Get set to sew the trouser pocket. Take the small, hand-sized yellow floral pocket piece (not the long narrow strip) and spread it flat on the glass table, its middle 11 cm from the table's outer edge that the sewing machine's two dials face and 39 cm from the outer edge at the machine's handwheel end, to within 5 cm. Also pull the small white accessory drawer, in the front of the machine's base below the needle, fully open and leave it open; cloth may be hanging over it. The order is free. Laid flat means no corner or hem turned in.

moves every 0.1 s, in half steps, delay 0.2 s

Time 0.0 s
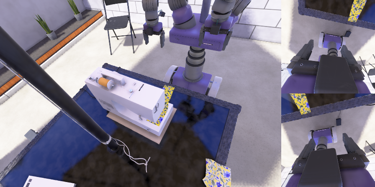C552 R497626439500600500413500550094e508528501 L564611398500600500413500550094e620527441

hold
R500504500 L500504500
R500512500e500512500 L500512500e500512500
R500524500e500526500 L500524500e500526500
R500536500e500538500 L500536500e500538500
R500544500e499542499 L500546500e500542500
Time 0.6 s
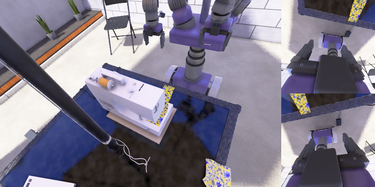C552 R497629439500600500413500550094e508531501 L564614398500600500413500550094e620530441

R500552500e498544496 L500552500e499544499
R500550500e498544496 L500550500e499542499
R500544500e500542497 L500544500e500542500
R500540500e500540500 L500540500e500542500
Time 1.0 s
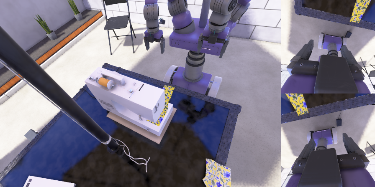C552 R497640439500600500413500550094e508540501 L564624398500600500413500550094e619539441

R500542500e500542500 L500540500e500542500
R500542500e500542500 L500542500e500542500
R500538500e501542501 L500538500e501542501
R500540500e500542500 L500540500e500542500
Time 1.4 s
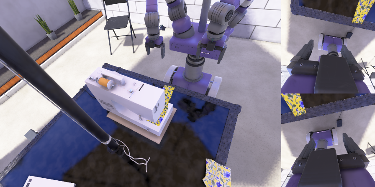C552 R497649439500600500413500550094e508549500 L564634398500600500413500550094e619548441

R500542500e500542500 L500542500e500542500
R500542500e500542500 L500542500e500542500
R500542500e500542500 L500542500e500542500
R500540500e500542500 L500540500e500542500
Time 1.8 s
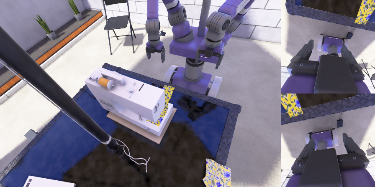C552 R497658439500600500413500550094e508558501 L564643398500600500413500550094e619557441

R500542500e500542500 L500542500e500542500
R500538500e500542503 L500538500e501542501
R500530500e502540507 L500530500e503540503
R500516500e503526506 L500516500e503526503
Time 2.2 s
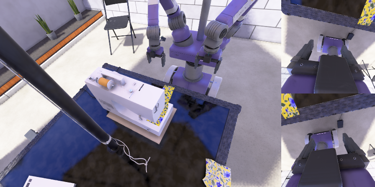C552 R497668439500600500413500550094e508568501 L564652398500600500413500550094e619566441

hold
hold
hold
hold
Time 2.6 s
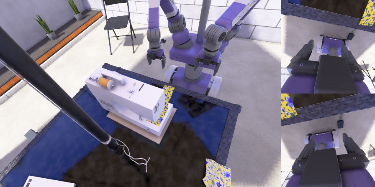C552 R497669439500600500413500550094e508571502 L564653398500600500413500550094e620569441

hold
L494504495503500506460
L485508486508500512460
L475510477512498522460
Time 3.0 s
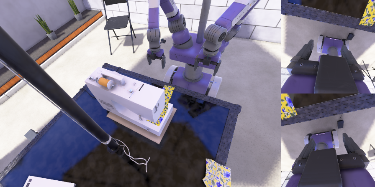C552 R497669439500600500413500550094e508571501 L564654397499600501413498550094e620570441

L468512473514498529500
L465512467515498533460
L463512466517498535460
L462512465518498533460
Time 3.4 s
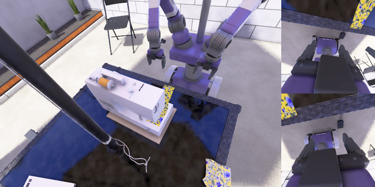C552 R497669439500600500413500550094e508571501 L557656392479597511415476548063e619573435

L461512466518498533471
L462512467517498535500
L465512467517498535500
L463510466517498535500
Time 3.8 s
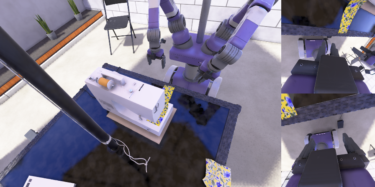C552 R497669439500600500413500550094e508571502 L549658384455587523424450541019e619579425

L463510466517498535500
L465508465517496535500
L465508465518496533500
L466508466518498533500
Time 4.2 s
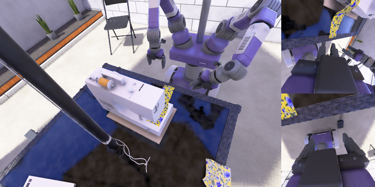C552 R497669439500600500413500550094e508571501 L541660377435569532439428532019e619590414

L466508466517498535500
L468506464517498535500
L468506464517498535500
L468506464518498533500
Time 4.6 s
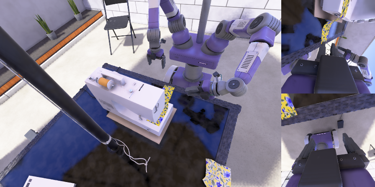C552 R497669439500600500413500550094e508571501 L533662368418542539462409519019e619605404

L466508466517498532500
L461518475514498526500
L456528483509498517500
L459528494503498508500
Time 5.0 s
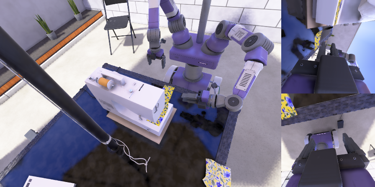C552 R497669439500600500413500550094e508571502 L527664362412522541481402509019e615623397

L467524500
L483514501
L494506500
hold
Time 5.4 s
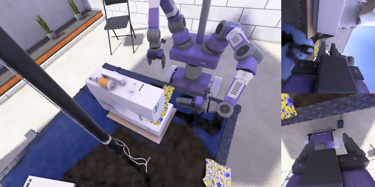C552 R497669439500600500413500550094e508571501 L520669361411518541484402508019e610630396

hold
L487502502
L472504504
L461506507
L461508507
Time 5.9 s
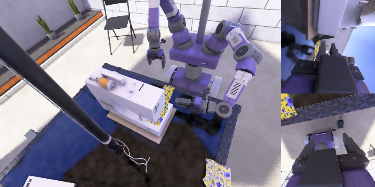C552 R497669439500600500413500550094e508571501 L518669362411518541484402508019e608631396

L465506508
L471506511
L475502509501500501500
L476504508
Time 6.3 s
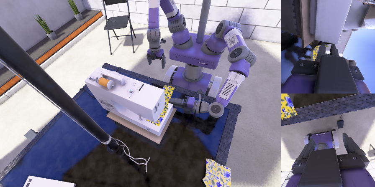C552 R497669439500600500413500550094e508571501 L510671363411518541484402508019e603633396

L483504501
L487502496
L494500495
L497500497
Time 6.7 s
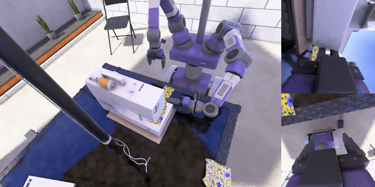C552 R497669439500600500413500550094e508571501 L506671364410517541485401507019e600635396

hold
hold
L498500496499500499481
hold
L500500497500498500500
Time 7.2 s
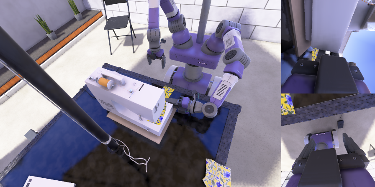C552 R497669439500600500413500550094e508571501 L505671364411517542485401507019e599636397

L501500496
hold
hold
hold
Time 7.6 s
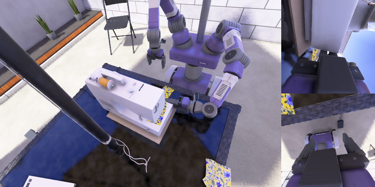C552 R497669439500600500413500550094e508571501 L505672364411517542485401507006e599636396

hold
L506500505
L512500517
L517500526
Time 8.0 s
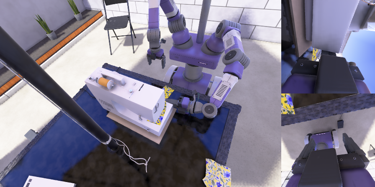C552 R497669439500600500413500550094e508571501 L505672364411516542486401507005e600636396

L518500528
L518500528
L518500528
L517500526
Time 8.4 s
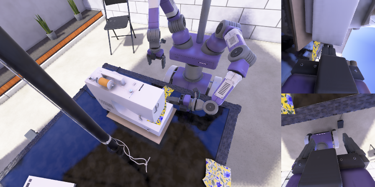C552 R497669439500600500413500550094e508571501 L508672369410515541486401506005e606630396

L515500522
L509500514
hold
L504500504
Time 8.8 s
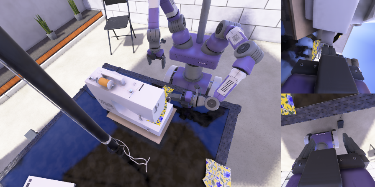C552 R497669439500600500413500550094e508571501 L511672374410516541486401506005e611627396

hold
L504500504498502496529
hold
hold
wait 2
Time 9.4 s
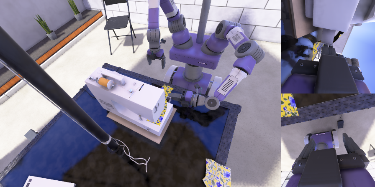C552 R497669439500600500413500550094e508571501 L511672374410516541486401506005e611627396

hold
hold
hold
L515496492
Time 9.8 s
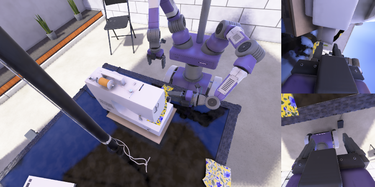C552 R497669439500600500413500550094e508571501 L511672375411517541484401507034e611626396

L533492482
L551488471500498500500
L559486462500496500500
L556484446500488500500
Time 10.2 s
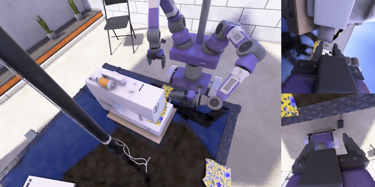C552 R497669439500600500413500550094e508571501 L516670372411517541484402507034e614624396

L544486429500478500500
L527488418500470497500
L514492417500466497500
L508492418500464497500
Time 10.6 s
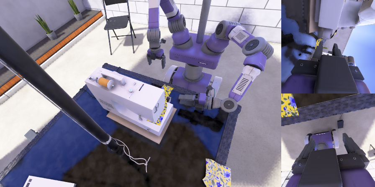C552 R497669439500600500413500550094e508571501 L527667359406518530483402506034e620623397

L510492416499464499500
L510492416499464499500
L511494418501464499500
L513494419501462499500
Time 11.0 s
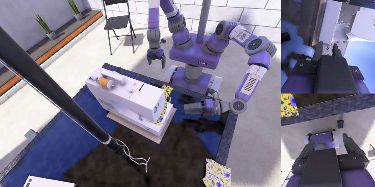C552 R497669439500600500413500550094e508571501 L529665341402520505480402501034e622623397

L514496420500462497500
L517496420500464497500
L517496423500464497500
L518496424500464497500
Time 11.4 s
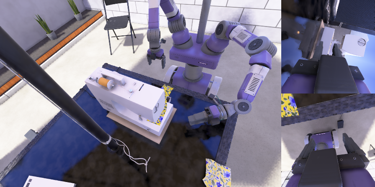C552 R497669439500600500413500550094e508571501 L532664324405521479479402495034e622624397

L518496424500464500500
L523498426501464499500
L528500428501464499500
L533498432500464497500
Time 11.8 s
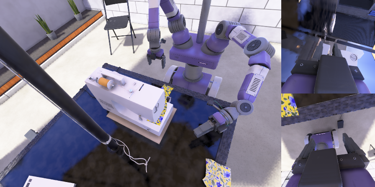C552 R497669439500600500413500550094e508571501 L536664307414522455480403489034e619626396

L536502435500462497500
L542500438501462499500
L546502442501464499500
L545502446501466499500
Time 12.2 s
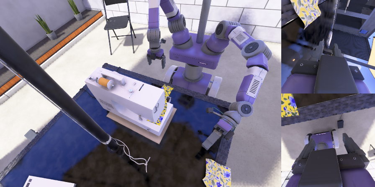C552 R497669439500600500413500550094e508571501 L543664293430524433482403483034e618629396

L542502452501470499500
L534502463500476500500
L523502475500484500500e501536499
L514502485500492500500e499524499
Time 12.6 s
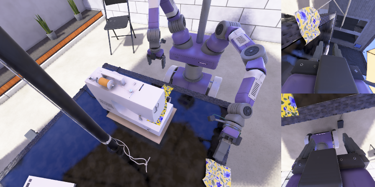C552 R497669439500600500413500550094e508571501 L553664282447526419486403478034e618636395

Le497506500
hold
L500498500
L500502500500500500540
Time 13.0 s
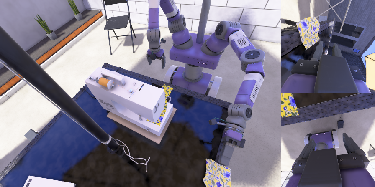C552 R497669439500600500413500550094e508571502 L555664280452526416487403478034e618639394

L496512496501500499540
L495518490500500500540e465492500
L494524489500498500540e453490500
Re501500501 L497518486500498500540e446494505
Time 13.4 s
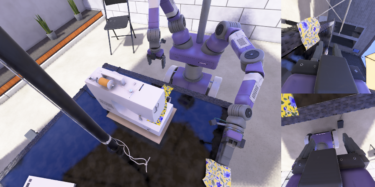C552 R497669439500600500413500550094e508571501 L555666279452526416487404477045e614638394

L495512487499500501527e451506506
L497510492
L498518496
L497516497
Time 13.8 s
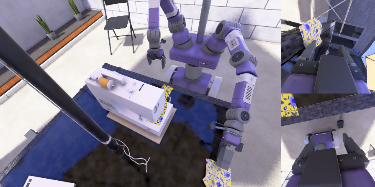C552 R497669439500600500413500550094e508571501 L554669277452525416488403478092e605639395

L499512499
L501510499
L506510505501504499500
L510508515501512499500
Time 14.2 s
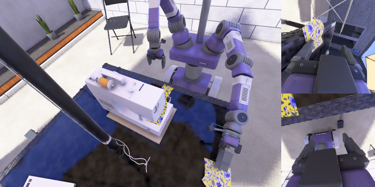C552 R497669439500600500413500550094e508571501 L553672276452525416488403478094e603642395

L518508530501520499500
L523506543500528500500
L527506550500534500500
L530506555501536499500
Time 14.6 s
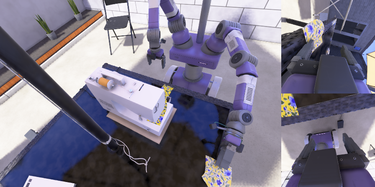C552 R497669439500600500413500550094e508571501 L556672280443525422485403479093e613636395

L530506558501536499500
L532508560501536499500
L532506557501536499500
L533506555501536499500
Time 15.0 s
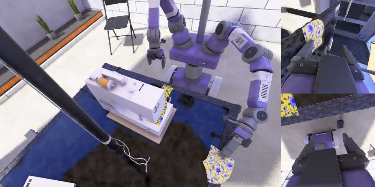C552 R497669439500600500413500550094e508571501 L562672292425525438481403484093e624630396

L535508554501532499500
L537508551501526499500
L537506545501520499500
L538506541501514499500
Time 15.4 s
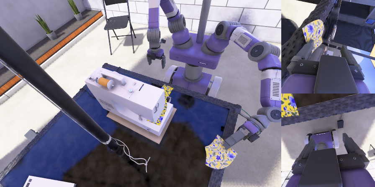C552 R497669439500600500413500550094e508571501 L569672303413525457478403489093e630629397

L535508535501510499500
L531506531501508499500
L522496520
L512480508
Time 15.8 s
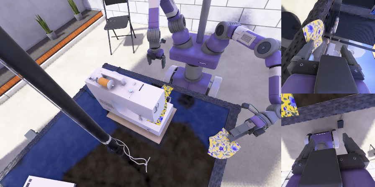C552 R497669439500600500413500550094e508571501 L576672311409525466477403491093e636625399

L513470501500496497500
L524472501500490497500
L544486497501480499500
L559498495503472497500
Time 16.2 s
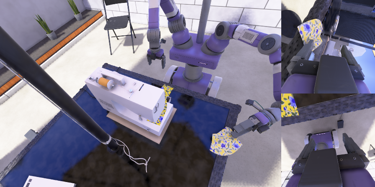C552 R497669439500600500413500550094e508571501 L579668313410526465475404491094e639619401

L561510496503472497500
L551522498500476497500
L535540497500484497500
L517550499
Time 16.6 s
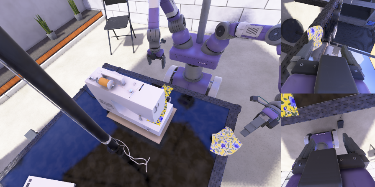C552 R497669439500600500413500550094e508571501 L591668312419528449476404485094e646613406

L506558500
L501560501
L501554501
L501542501
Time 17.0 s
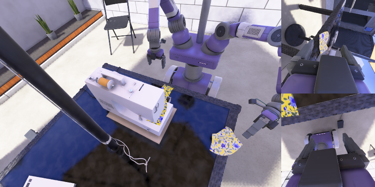C552 R497669439500600500413500550094e508571501 L595679312422529445476404484094e648620405

L500524500
hold
hold
L487500491500500500460
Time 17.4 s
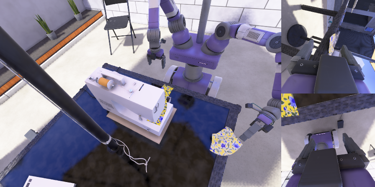C552 R497669439500600500413500550094e508571501 L595687312422529445476404484094e648624403

L472502480500500500460
L462502476500500500460
L465500476
L467500477500500500460
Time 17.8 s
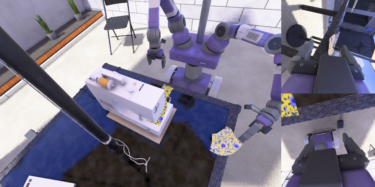C552 R497669439500600500413500550094e508571501 L591687309422529445476404484094e645627401

L472502480500498500460
L484502488500498500471
hold
hold
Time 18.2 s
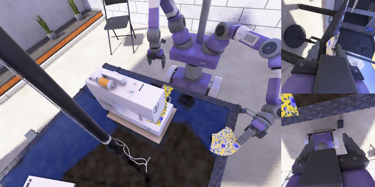C552 R497669439500600500413500550094e508571501 L585687305422529445476404483051e640629399

L500500500
hold
hold
L500500500500500500466
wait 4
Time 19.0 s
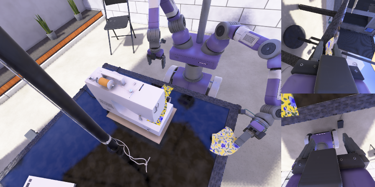C552 R497669439500600500413500550094e508571501 L584687305422529445476404483027e640629399

hold
hold
hold
hold
